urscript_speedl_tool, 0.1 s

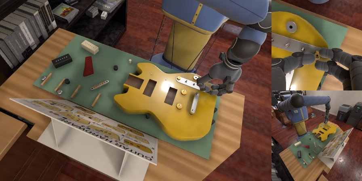R 373 651 416, 0 100 0, 99 0 -13, 2, tips 0 -15 159, 15 14 161, -15 7 158. Base. Camera 716, 6 85 52, 100 -8 0

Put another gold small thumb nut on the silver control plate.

speedl(in_tool([0.000, 0.000, 0.000, 0.08, -0.04, -0.35]), a=5)
rq_move(252)
set_thumb([0.000, -0.030, 0.010])
set_index([0.000, 0.040, 0.010])
set_middle([0.000, 0.000, 0.000])
set_base([0.000, 0.000, 0.00])
